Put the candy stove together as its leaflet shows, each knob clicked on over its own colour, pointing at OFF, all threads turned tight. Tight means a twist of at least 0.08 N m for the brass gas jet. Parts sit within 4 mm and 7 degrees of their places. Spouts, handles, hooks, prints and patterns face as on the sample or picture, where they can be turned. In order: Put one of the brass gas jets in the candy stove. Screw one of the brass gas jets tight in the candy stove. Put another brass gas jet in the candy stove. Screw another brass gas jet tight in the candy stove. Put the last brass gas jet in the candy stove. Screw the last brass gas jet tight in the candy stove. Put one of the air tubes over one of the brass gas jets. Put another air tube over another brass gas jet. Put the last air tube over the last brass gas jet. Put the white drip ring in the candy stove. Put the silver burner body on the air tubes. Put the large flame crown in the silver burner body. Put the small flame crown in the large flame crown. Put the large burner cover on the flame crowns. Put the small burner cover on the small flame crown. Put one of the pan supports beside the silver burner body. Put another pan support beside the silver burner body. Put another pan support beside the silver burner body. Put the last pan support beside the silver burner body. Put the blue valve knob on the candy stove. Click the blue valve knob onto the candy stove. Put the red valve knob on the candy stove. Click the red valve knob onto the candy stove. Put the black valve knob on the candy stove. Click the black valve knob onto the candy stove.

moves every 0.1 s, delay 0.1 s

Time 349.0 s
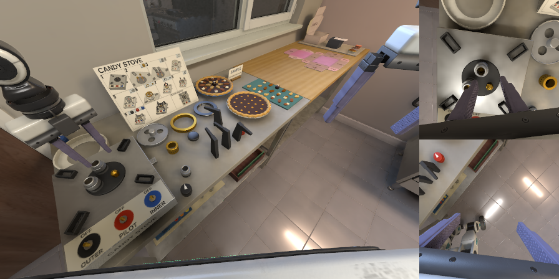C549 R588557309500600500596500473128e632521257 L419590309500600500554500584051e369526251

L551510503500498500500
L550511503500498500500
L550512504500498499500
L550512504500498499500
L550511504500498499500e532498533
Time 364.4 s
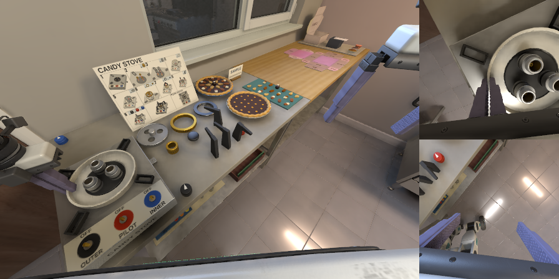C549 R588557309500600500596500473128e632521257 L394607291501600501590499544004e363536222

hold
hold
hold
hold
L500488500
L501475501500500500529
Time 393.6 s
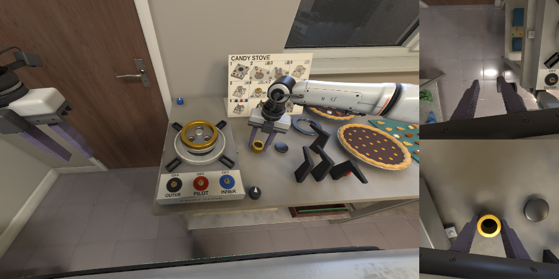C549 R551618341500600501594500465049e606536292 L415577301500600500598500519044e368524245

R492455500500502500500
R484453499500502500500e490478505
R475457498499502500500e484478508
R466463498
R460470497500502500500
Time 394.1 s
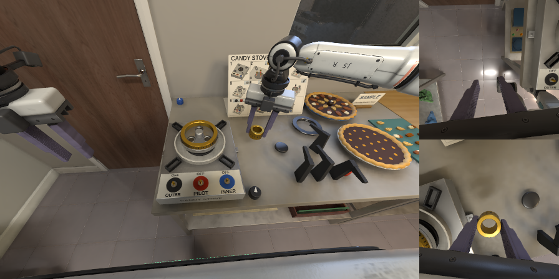C549 R543595341500600500593500462049e603526294 L415577301500600500598500519044e368524245

R456478497
R452482497500502501500
R451484496500502501500
R451485497
R452485497501502500500
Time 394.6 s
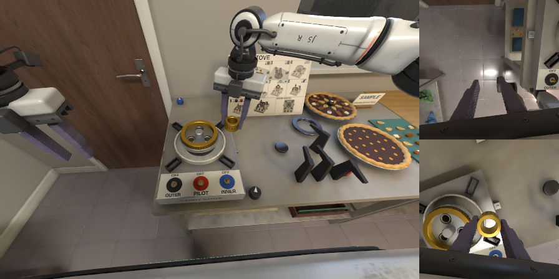C549 R517584339500600500591500459049e585520301 L415577301500600500598500519044e368524245

R452485497e457490506
R453490497500502500500e457491503
R457497497
R472507498500501501500
R488514499
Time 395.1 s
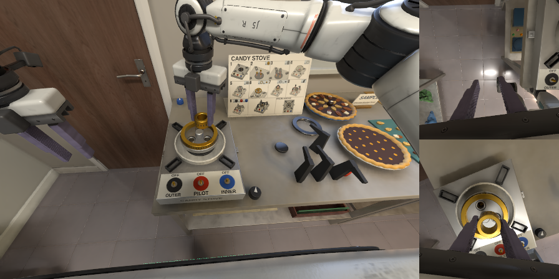C549 R493580337501600500590499457049e561516304 L415578301500600500598500519044e368524245

R498511500
hold
hold
hold
R500507500501500500500
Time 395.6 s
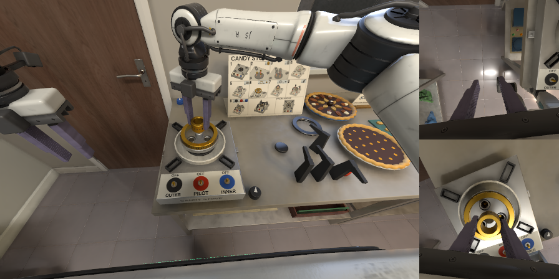C549 R491583337500600500590500456049e559518305 L415577301500600500598500519044e368524245

R500514500
R500514500
R500511500
R500510500
R500509500
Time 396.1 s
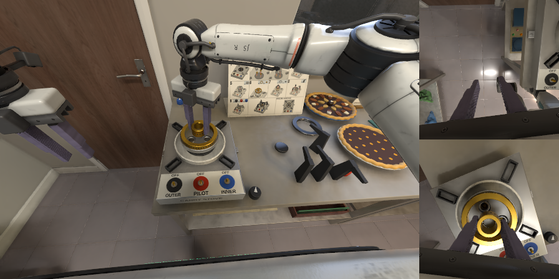C549 R491590337500600501590501456049e560521306 L415577301500600500598500519044e368524245

R500509500
R500509500
R500505500
hold
hold
R500501500500500500511
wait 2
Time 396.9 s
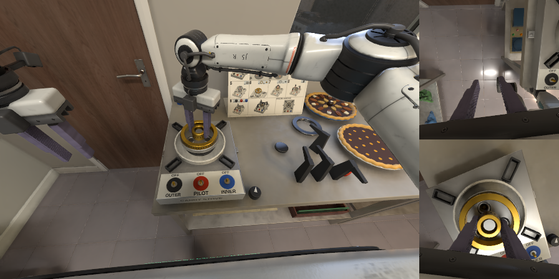C549 R491594338500600501590501456049e560523306 L415577301500600500598500519044e368524245

hold
hold
hold
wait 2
R500489500
R503477500500501500480
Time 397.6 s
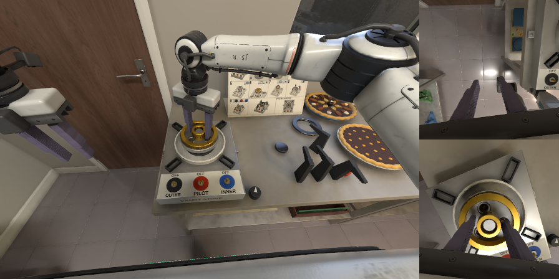C549 R491594337500600501590501456060e560523306 L415577301500600500598500519044e368524245

R515474503500505500500
R529478506500509500500
R541488508500511500500
R549498509499512500500
R551503510499512500500
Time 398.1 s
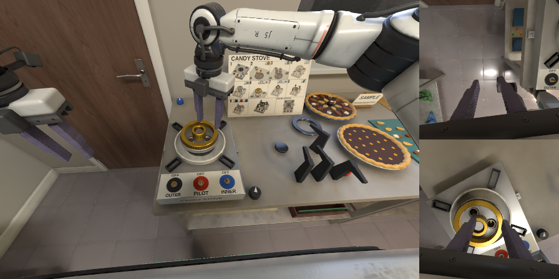C549 R502583340500600501584501446046e570518304 L415577301500600500598500519044e368524245

R551503510500512499500
R551503510500512499500e535499489
R551503510500512500500
R551503510499512500500
R552503510499511499500
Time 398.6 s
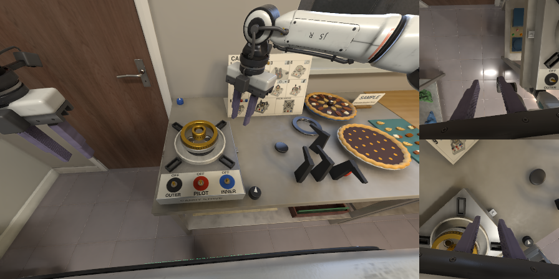C549 R531585345500600501570501428040e591519299 L415577301500600500598500519044e368524245

R552503511500511499500
R551503510500512500500
R551503510500512500500
R551503510500512499500
R551503510500512499500e516501488
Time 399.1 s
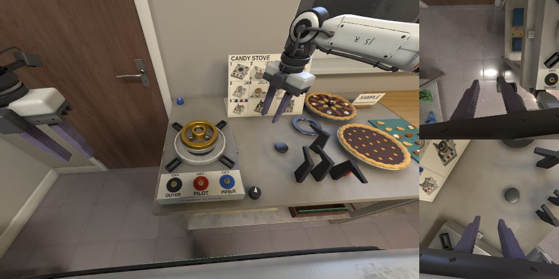C549 R559586351499600501552501414040e606522291 L415577301500600500598500519044e368524245

R551502510500512500500e514500489
R551502511500512500500
R551503510500512499500
R551503510500511499500
R551503510500511500500
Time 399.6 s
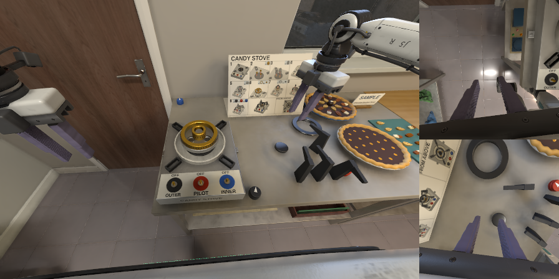C549 R587588356500600500531500405040e613524286 L415577301500600500598500519044e368524245

R550507510500512500500
R548514510501512499500
R542525509501512499500
R535534508500512499500
R523542506500511499500
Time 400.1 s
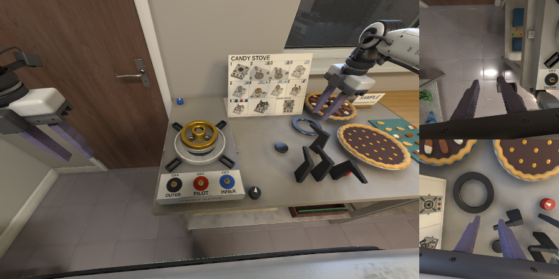C549 R613595361499600500509500400040e613528286 L415577301500600500598500519044e368524245

R513545503500511499500
R505537502501509499500
R501525501501506500500
R500512500
R500504500
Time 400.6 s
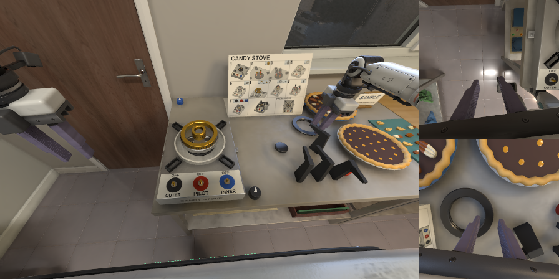C549 R621615363500600500491500400040e610537289 L415577301500600500598500519044e368524245

hold
hold
R499509501500500499500
R499517501
R499519501
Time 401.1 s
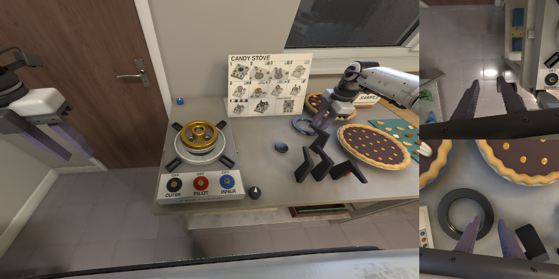C549 R620618363500600500491500400040e610539289 L415577301500600500598500519044e368524245

R500515501
R500508500
hold
R500500500
R500500500500500500460
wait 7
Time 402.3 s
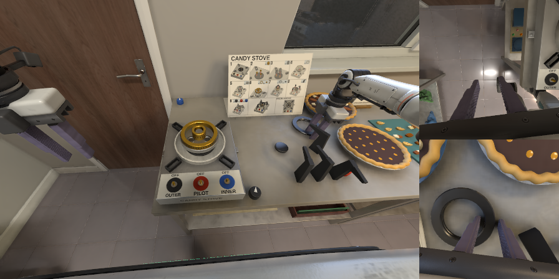C549 R620623363500600500491500400040e609542290 L415577301500600500598500519044e368524245

hold
hold
hold
hold
R500488500500499500500
R500474500500497500500
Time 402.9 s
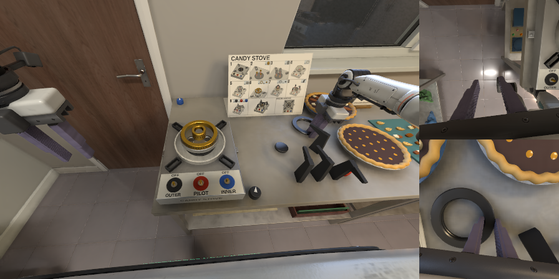C549 R620623363500600500490500400023e609542290 L415577301500600500598500519044e368524245

R500459501501493500500
R498449500501489500500
R494445498501488500500e506473495
R488447496500488500500e505473494 Le500500499
R476454493500488500500
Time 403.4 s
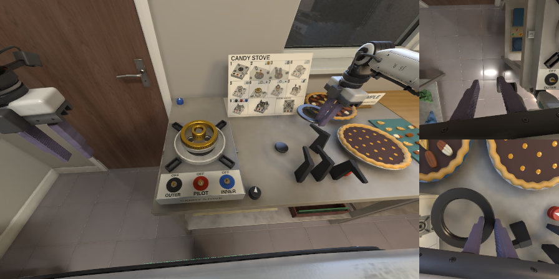C549 R619598362501600500508500400023e612527287 L415576301500600500598500519044e368524245

R464463492501487500500
R456477488500487500500
R451485487500488501500
R448493486500488501500
R448496486500488501500
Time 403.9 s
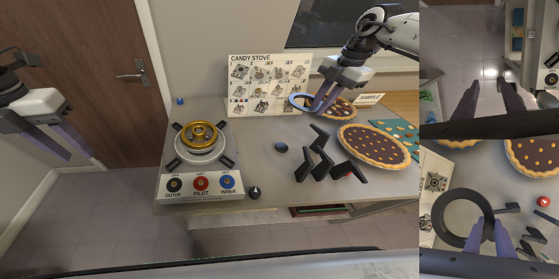C549 R600585357501600500529499404023e614523284 L415577301500600500598500519044e368524245

R447497486500488501500e496495502
R447497486500488501500e493494505
R447497485500487501500e490495508
R448497485500487501500e488496509
R448497486500488501500e485496511
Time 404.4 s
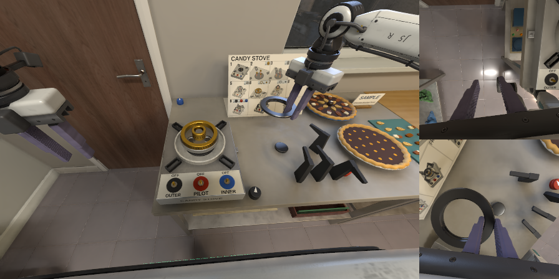C549 R571584349501600500551499414023e611521287 L415578301500600500598500519044e368524245

R447497486501488501500e483496512
R447497486501488501500e480495513
R448497486500488501500e476495514
R448497486500488501500e474495514
R448497485500487501500e471495514
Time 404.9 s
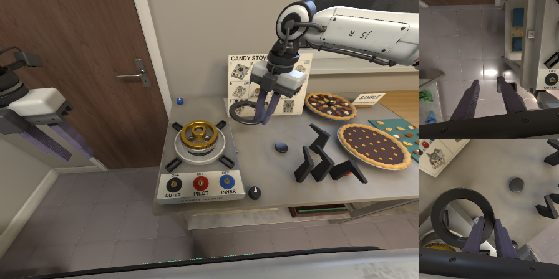C549 R542582342501600500569499428023e600518294 L415577301500600500598500519044e368524245

R448497485500487501500e470496513
R448497486501488501500e468497512
R449497486501488501500e465497511
R453499487500489501500e465497509
R466505490500491501500
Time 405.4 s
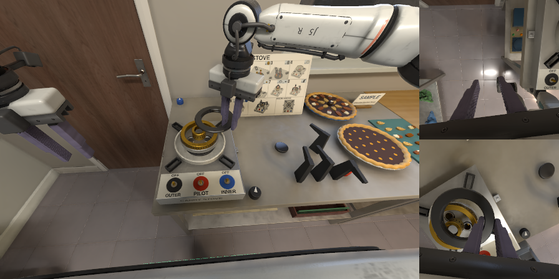C549 R514582333501600500584499446023e581516302 L415577301500600500598500519044e368524245

R481510495501494501500
R492507498501497501500
R498502500500499501500
R500499500
hold
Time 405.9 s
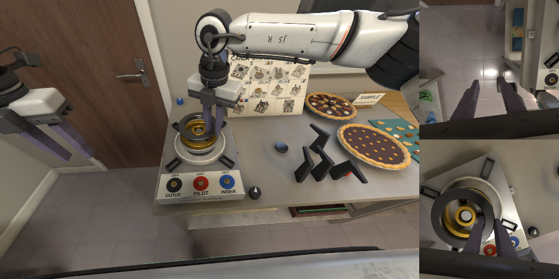C549 R504585331501600500589499455023e573517304 L415577301500600500598500519044e368524245

hold
R500499500501500501500
R500502501
R500508501501500502500
R500513501
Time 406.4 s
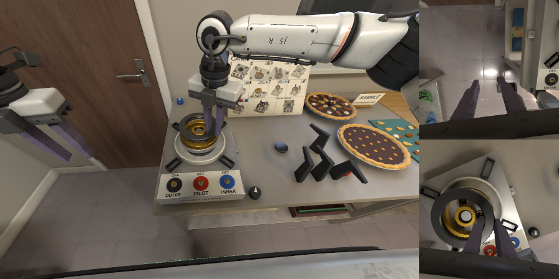C549 R504587331500600501589501455023e574518304 L415577301500600500598500519044e368524245

R500513500
R499511500
R499509500
R500506500
hold
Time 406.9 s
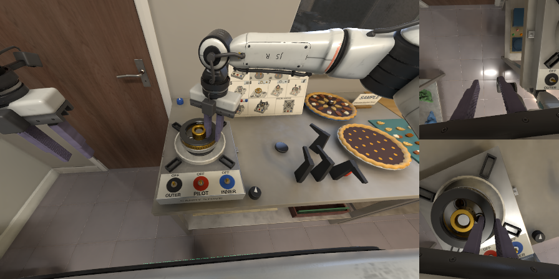C549 R504593331500600501589501455023e574521304 L415577301500600500598500519044e368524245

hold
R500499500
hold
hold
hold
R500500500500500500510
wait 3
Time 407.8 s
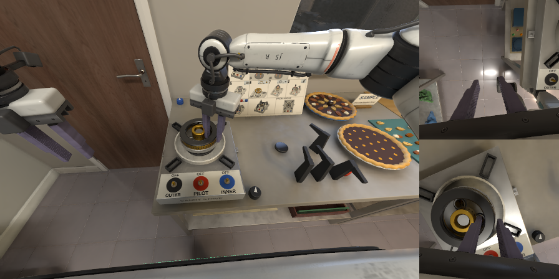C549 R504592331500600501589501455033e574521304 L415577301500600500598500519044e368524245

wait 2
R500489500
R503477500500500500539
R516472502500499500500
R530476505500498500500
R542494507500498500500
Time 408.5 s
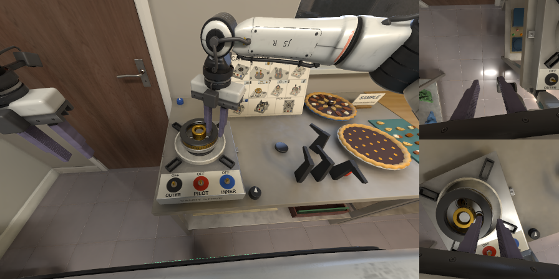C549 R507585331499600501590501456034e577518303 L415578301500600500598500519044e368524245

R548513507
R549523508499498500500
R549524508
R549524508500498499500e534512484
R549524507500498499500e531510483
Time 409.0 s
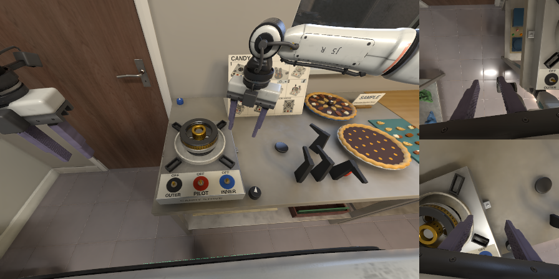C549 R532590335499600500591501459072e597522297 L415577301500600500598500519044e368524245

R550524507500498499500e529511482
R550524508e526511482
R549524508500498500500
R549523508500498500500
R548523507500498499500
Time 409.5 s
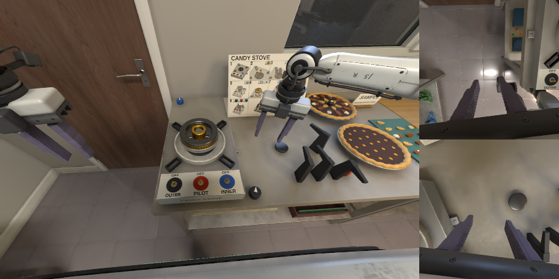C549 R559603340499600501593501462072e613528287 L415577301500600500598500519044e368524245

R545523507
R532522505500499499500
R517519503
R506512501
hold
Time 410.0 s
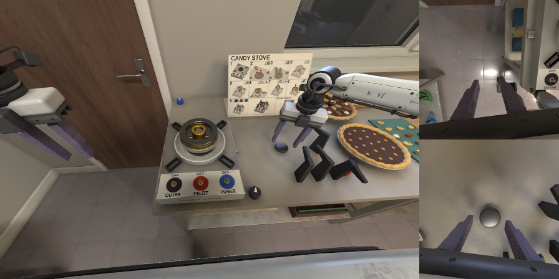C549 R578615343500600500594500465072e619534281 L415577301500600500598500519044e368524245

R500500500500500500500
hold
hold
R499506501
R499513501
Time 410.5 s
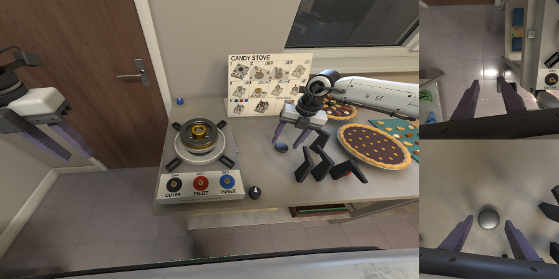C549 R579616343500600500594500465072e619535281 L415577301500600500598500519044e368524245

R500514501
R500511501
R500506500
hold
hold
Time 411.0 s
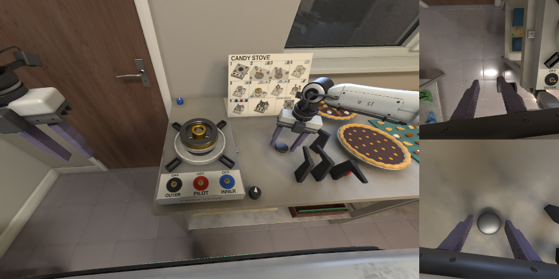C549 R579622343500600500594500465072e618537282 L415577301500600500598500519044e368524245

R500500500500499500460
R500500500500499500460
R499500500500500500460
hold
R500500500500500500460
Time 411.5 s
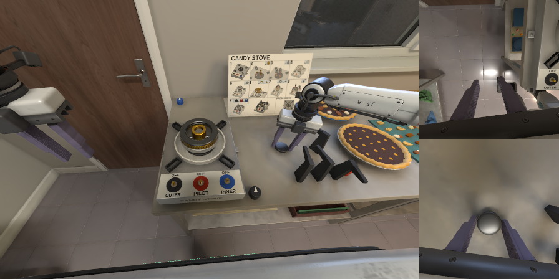C549 R579622343500600500594500465053e618537282 L415577301500600500598500519044e368524245

R500500500500500500490
R500500500500500500490
R500500500500500500490
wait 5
R500489500
R499477500
R493464500500501500500e500483499
R485457499500502500500
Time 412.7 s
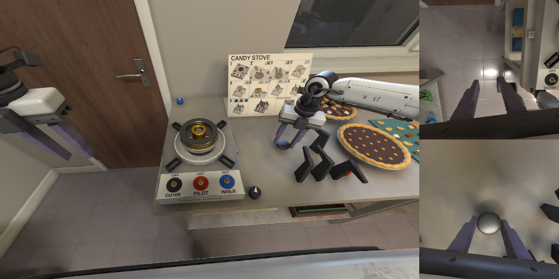C549 R578615343500600500594500465053e619535281 L415577301500600500598500519044e368524245

R474458498
R464466497499501500500
R457475498499502500500
R453481498
R452483497500501500500
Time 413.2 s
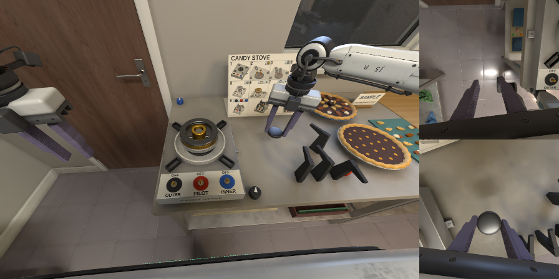C549 R560597342500600500593500462053e613527286 L415577301500600500598500519044e368524245

R451484496
R451484497500502501500e470488518
R451484497
R452484497501501500500
R452484497501501500500
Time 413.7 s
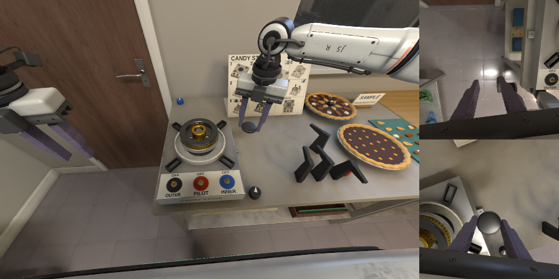C549 R533588340500600500592500460053e597522297 L415577301500600500598500519044e368524245

R452484497500502501500
R451484497
R451484497500501500500
R452485497501501500500
R453489497501502501500
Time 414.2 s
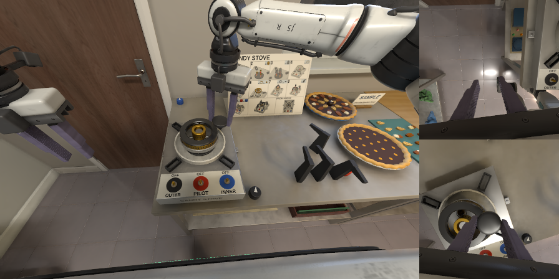C549 R507580338501600500591499458053e575517303 L415577301500600500598500519044e368524245

R457495497
R472506498e474500501
R487514500e489503501
R497511501
R501504500500501500500
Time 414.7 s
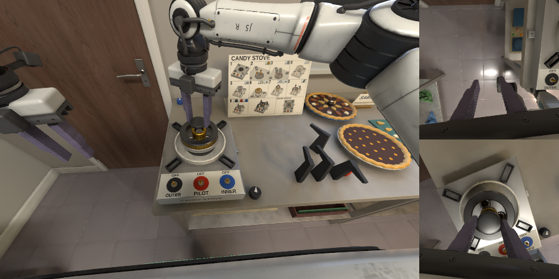C549 R491582337500600500590500456053e559517305 L415577301500600500598500519044e368524245

hold
hold
R500505500
R500510500
R500512500
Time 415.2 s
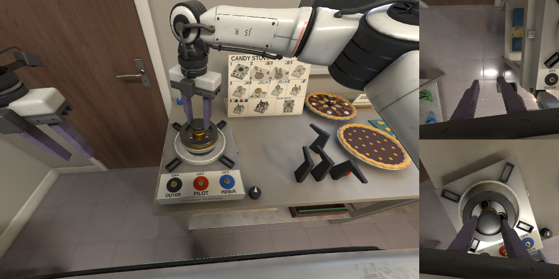C549 R491583337500600500589500455053e559517305 L415577301500600500598500519044e368524245

R500510500
R500508500
R500506500
R500504500
hold
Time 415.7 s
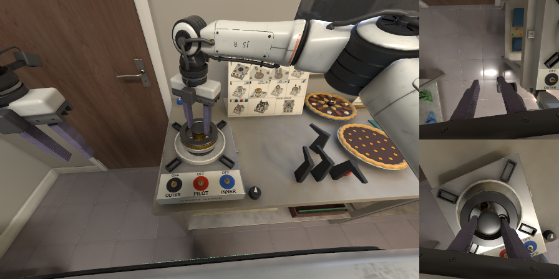C549 R491588337500600500589500455053e559520305 L415577301500600500598500519044e368524245

hold
R500501500500500500513
hold
hold
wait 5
R501488500500499500500 L497491498500497500500
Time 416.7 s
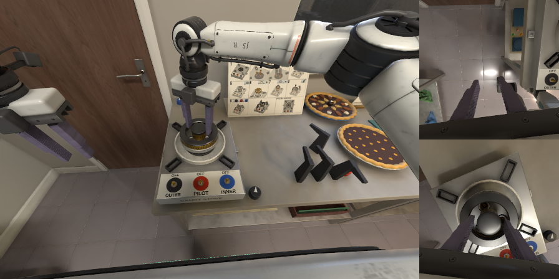C549 R491588337500600500589500455066e559520305 L415577301500600500598500519044e368524245

R505476499500498500468 L491483496500493500500
R519475495500497500500 L478483490500489500500
R535481490499496500500 L465487485500486500500
R546493486499495500500 L458490481500485500500
R551503485500495500500 L457491480500485500500
